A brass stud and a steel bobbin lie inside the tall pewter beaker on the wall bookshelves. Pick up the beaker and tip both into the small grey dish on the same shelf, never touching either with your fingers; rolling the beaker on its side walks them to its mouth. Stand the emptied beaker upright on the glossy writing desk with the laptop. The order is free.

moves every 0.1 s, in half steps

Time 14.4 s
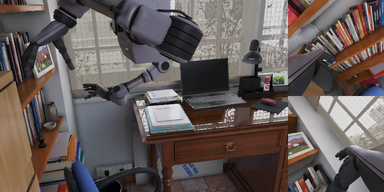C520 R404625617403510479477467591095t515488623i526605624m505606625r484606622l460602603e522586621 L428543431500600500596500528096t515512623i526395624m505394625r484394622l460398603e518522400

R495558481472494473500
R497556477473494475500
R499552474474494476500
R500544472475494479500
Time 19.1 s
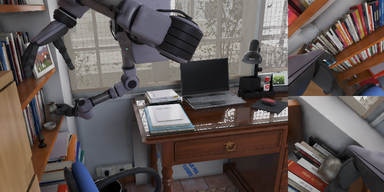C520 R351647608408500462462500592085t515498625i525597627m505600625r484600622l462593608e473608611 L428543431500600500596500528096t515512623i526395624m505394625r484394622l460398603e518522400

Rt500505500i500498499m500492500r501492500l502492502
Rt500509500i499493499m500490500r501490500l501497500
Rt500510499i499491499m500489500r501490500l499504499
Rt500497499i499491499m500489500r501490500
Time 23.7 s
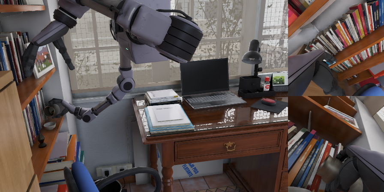C520 R353646604405525481471406520065t515505625i524585626m505586625r486586622l464583609e467609607 L428543431500600500596500528096t515512623i526395624m505394625r484394622l460398603e518522400

R501502487535500503500
R499500486536500504500
R500500484536500504500
R502498485536500506500
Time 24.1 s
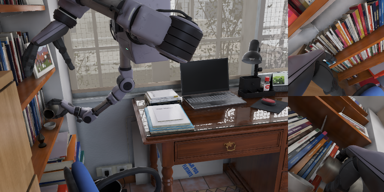C520 R353646601404526488474404495065t515505625i524585626m505586625r486586622l464583609e467609606 L428543431500600500596500528096t515512623i526395624m505394625r484394622l460398603e518522400

R503500486534500505500m500490499l499500500
R502500488532500504500
R501500489528500504500
R501500489523500504500
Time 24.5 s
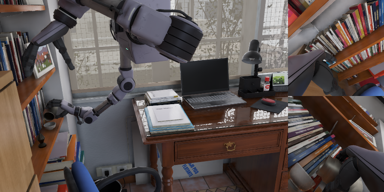C520 R353646599403525494477406475065t515505625i524585626m505586625r486586622l464584609e468609606 L428543431500600500596500528096t515512623i526395624m505394625r484394622l460398603e518522400

R501500489523500504500
R501500489524500502500
R501498489524498502500
R501498489524498502500l499499500
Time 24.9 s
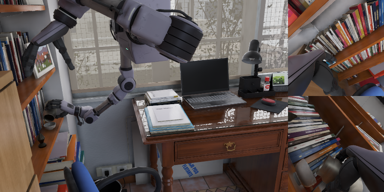C520 R354646597403524498479411459065t515505625i524585626m505586625r486586622l464584609e469609607 L428543431500600500596500528096t515512623i526395624m505394625r484394622l460398603e518522400

R500498488523500504500
R501498487526500503500
R502498485529500505500
R502498485532500504500
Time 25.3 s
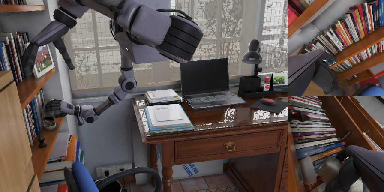C520 R354646594402521502481420443065t515505625i524585626m505586625r486586622l464583609e470609607 L428543431500600500596500528096t515512623i526395624m505394625r484394622l460398603e518522400

R503498483532500504500
R503500483532500504500
R504502484532500504500
R502500485530500503500t499532496l499500500
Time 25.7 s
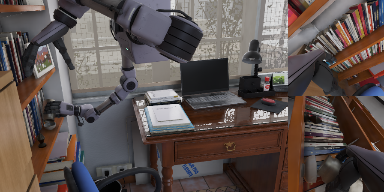C520 R354646591402518506483433428065t515505625i524585626m505586625r486586622l464583609e472609607 L428543431500600500596500528096t515512623i526395624m505394625r484394622l460398603e518522400

R502500485526500503500l499500500
R501502487526498503500l499499500
R501502487526498503500i499486499l499499501
R502502488526500503500l499499501
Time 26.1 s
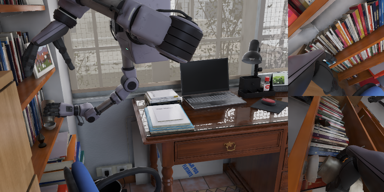C520 R355646588401513509485449415065t514505625i524585626m505586625r486587622l464584609e473609607 L428543431500600500596500528096t515512623i526395624m505394625r484394622l460398603e518522400

R503502486525500505500l499498500
R502502488525500505500l499499500
R500502488524500502500l499499500
R500502488522500501500l499498500
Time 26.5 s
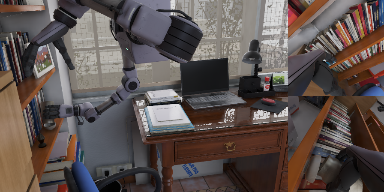C520 R355646586401509511486463408065t514505625i524585626m505586625r486587622l464584609e475609606 L428543431500600500596500528096t515512623i526395624m505394625r484394622l460398603e518522400

R502502492517500503500l499498500
R500500496512500502500l499498500
Rl498499500
Rl498499500
